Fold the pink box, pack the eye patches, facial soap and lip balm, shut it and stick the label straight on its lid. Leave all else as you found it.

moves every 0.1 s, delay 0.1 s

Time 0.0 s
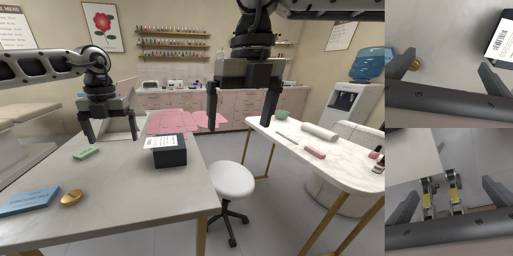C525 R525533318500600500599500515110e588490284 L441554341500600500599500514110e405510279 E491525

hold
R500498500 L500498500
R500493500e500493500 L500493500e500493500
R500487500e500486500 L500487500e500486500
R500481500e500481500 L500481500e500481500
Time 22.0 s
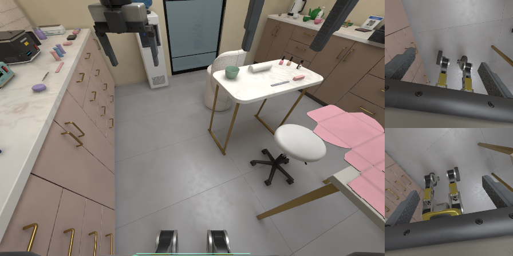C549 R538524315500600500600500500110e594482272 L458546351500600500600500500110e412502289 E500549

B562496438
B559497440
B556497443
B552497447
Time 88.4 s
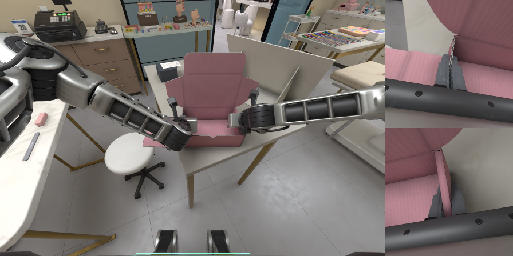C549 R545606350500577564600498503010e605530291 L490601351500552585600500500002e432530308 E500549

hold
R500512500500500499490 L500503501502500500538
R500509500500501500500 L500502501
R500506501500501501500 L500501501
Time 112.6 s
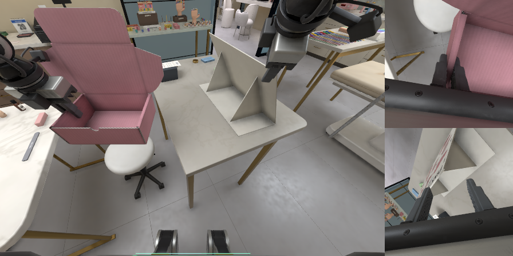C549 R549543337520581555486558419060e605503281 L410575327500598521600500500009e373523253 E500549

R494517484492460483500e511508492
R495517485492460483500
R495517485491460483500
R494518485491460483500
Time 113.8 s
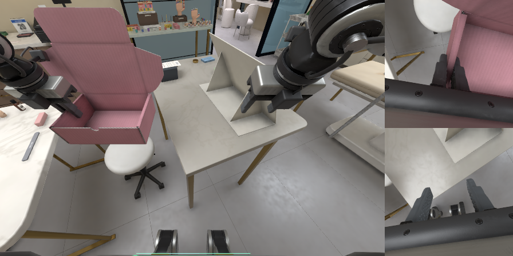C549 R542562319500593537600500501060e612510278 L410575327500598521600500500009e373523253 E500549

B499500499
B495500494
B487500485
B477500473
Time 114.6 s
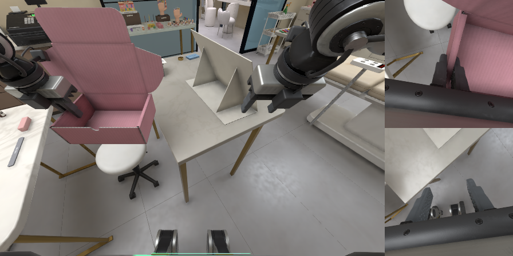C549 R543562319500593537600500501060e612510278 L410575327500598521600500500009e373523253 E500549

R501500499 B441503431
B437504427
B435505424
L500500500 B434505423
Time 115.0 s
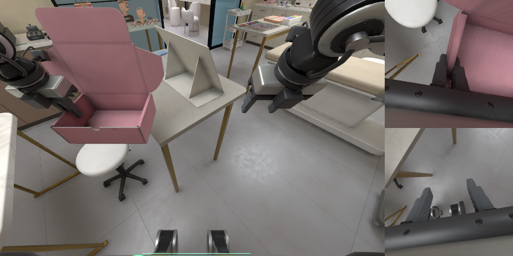C549 R543562319499593537600500501060e612510277 L410575327500598520600500500009e373523254 E500549

B435505424
B437505426
B440504430
B445503435
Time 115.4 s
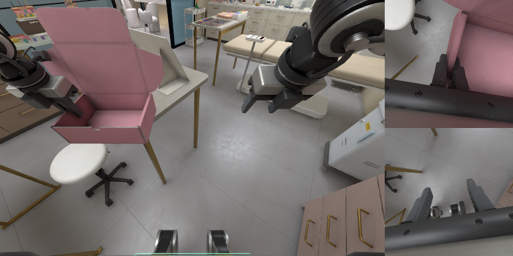C549 R543562319499593537600500501060e612510278 L410575327500598521600500500009e373523254 E500549

B451503442
L499500500 B458502450
B466501460
R499500501 B475501471
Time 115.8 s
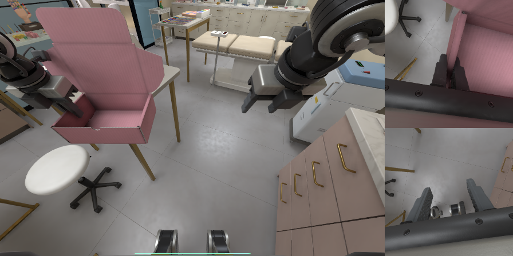C549 R543562319499593537600500501060e612510278 L410575327500598521600500500009e374523254 E500549

B484501481
L499501501 B494500491
R499500501 L499500500 B504500495
B513500489
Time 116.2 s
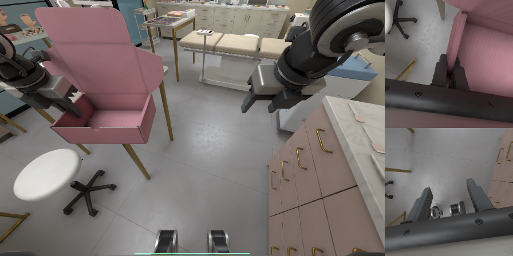C549 R543562319500593537600500501060e612510278 L410575327500598521600500500009e374523254 E500549

B522499478
R501501501 B531499468
R502501501500500500500 B539498460
L501501502 B547498452
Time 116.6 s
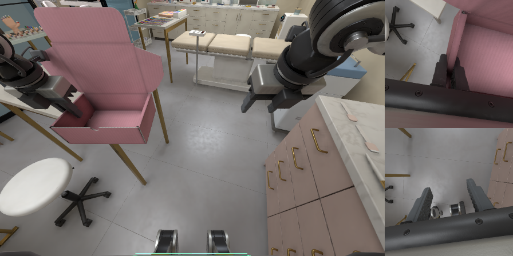C549 R543562319500593537600500501060e612510278 L410575327500598521600500500009e373523254 E500549

B553497445
B559497440
B563496436
B566496433
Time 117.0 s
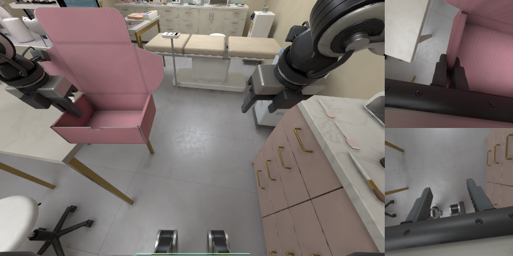C549 R543562319500593537600500501060e612510278 L410575327500598521600500500009e374523254 E500549

B567496431
B567496431
B566495433
B564496435
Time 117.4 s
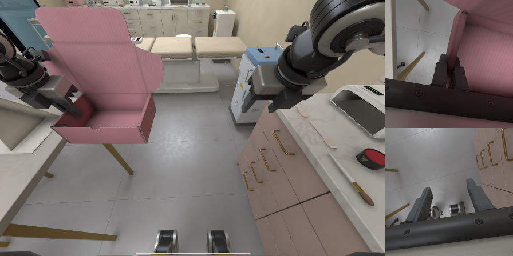C549 R543562319500593537600500501060e612510278 L410575327500598521600500500009e374523254 E500549

B560496439
B555497444
B548498450
B541498457
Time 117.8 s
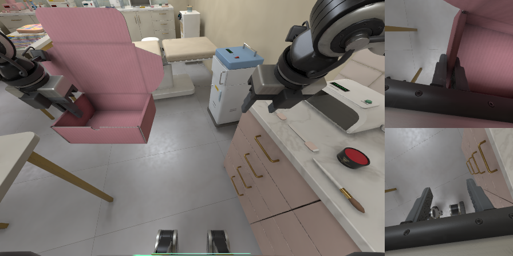C549 R543562319500593537600500501060e612510277 L410575327500598520600500500009e374523253 E500549

B534499465
B525500474
R499500499 L499499499 B516500484
B507500494
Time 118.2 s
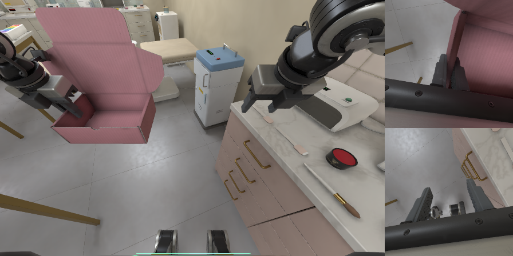C549 R543562319500593537600500501060e612510277 L410575327500598520600500500009e373523253 E500549

L499499498 B502500500
B503500504
B508500506
B512500509
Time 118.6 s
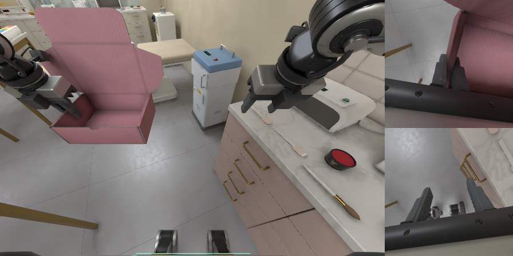C549 R543562319500593537600500501060e612510278 L410575327500598521600500500009e373523254 E500549

B516500511
B519500513
B522500516
R500500501 B526501519
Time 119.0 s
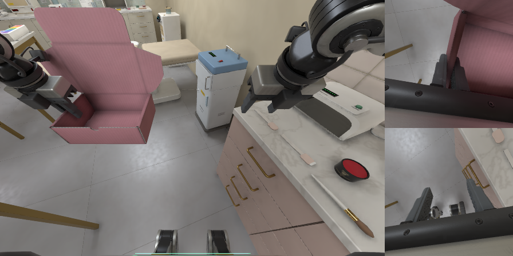C549 R543562319500593537600500501060e612510278 L410575327500598521600500500009e373523253 E500549

B529501521
R499500501 B532501523
B535501526
B538501528
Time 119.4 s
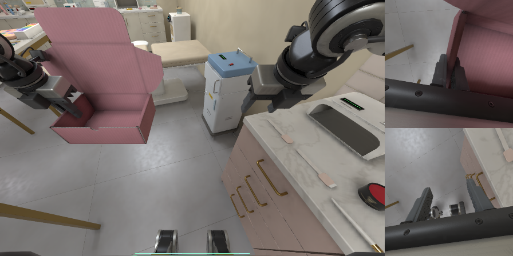C549 R542562319500593537600500501060e612510278 L410575327500598521600500500009e373523253 E500549

B540501530
L500500500 B543501533
B547501535
B550502537
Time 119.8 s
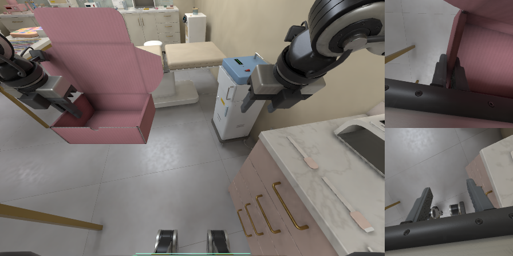C549 R542562319500593537600500501060e612510278 L410575327500598521600500500009e373523253 E500549

B552502538
R499500500 B554502540
B556502542
L500500500 B559502544
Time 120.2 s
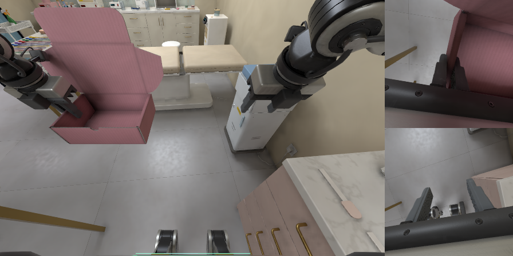C549 R542562319500593537600500501060e612510278 L410575327500598521600500500009e373523253 E500549

B561503545
B563503547
L499500500 B565503548
B566503549
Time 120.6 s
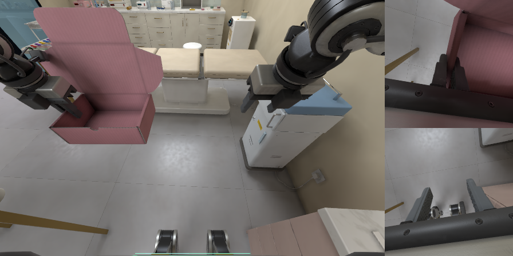C549 R542562319500593537600500501060e612510278 L410575327500598521600500500009e373523253 E500549

B568503550
B569503552
L500500500 B571503553
B572504553
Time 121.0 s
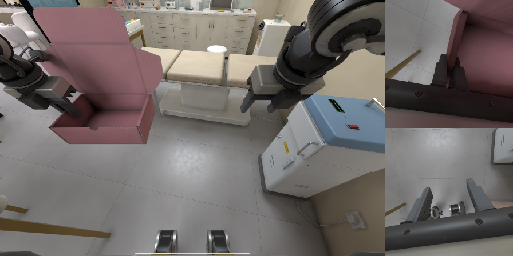C549 R542562319500593537600500501060e612510278 L410575327500598521600500500009e373523253 E500549

B573504554
B573504555
B574504555
B574504555
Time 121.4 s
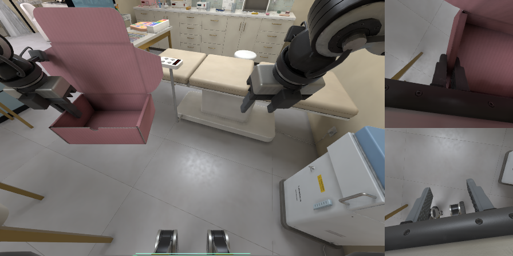C549 R542562319500593537600500501060e612510278 L410575327500598521600500500009e373523253 E500549

B575503555
B575503556
B575504556
B575504556
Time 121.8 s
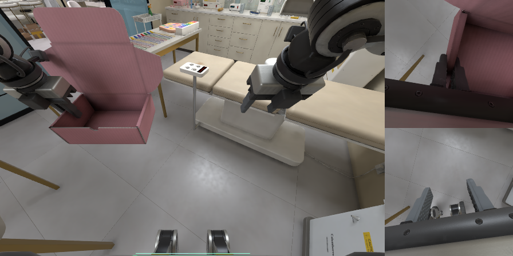C549 R542562319500593537600500501060e611510278 L410575327500598521600500500009e373523253 E500549

B574504555
B574504555
B573504554
B572503554
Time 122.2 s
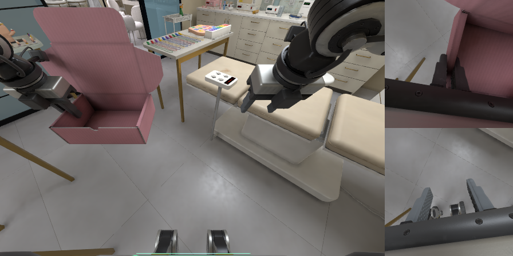C549 R542562319500593537600500501060e611510278 L410575327500598521600500500009e373523253 E500549

B571503553
B570503552
B569504551
B568504550
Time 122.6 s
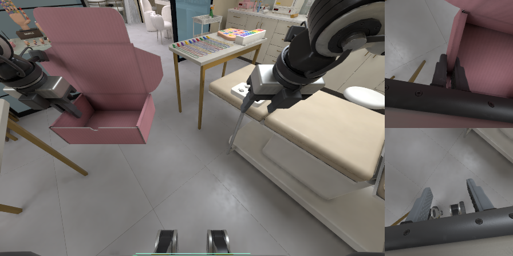C549 R542562319500593537600500501060e612510278 L410575327500598521600500500009e373523253 E500549

B566503549
B564502548
B562502546
B560503544
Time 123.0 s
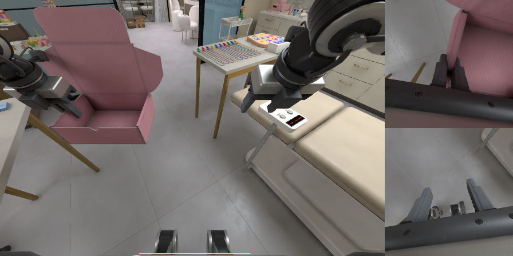C549 R542562319500593537600500501060e612510278 L410575327500598521600500500009e373523253 E500549

B558503543
B556502542
B553502540
B551502538
